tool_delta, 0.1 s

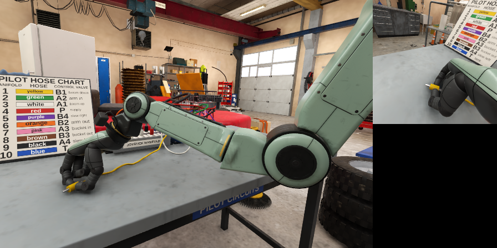R -266 252 423, -17 92 -35, -89 0 45, 1, tips 22 41 127, 25 68 130, 8 54 76, -13 52 67. Camera 1100, 1 18 98, 100 -4 0

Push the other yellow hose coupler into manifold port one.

R501502483499497500499t503514493i503486492m500501499r500500500
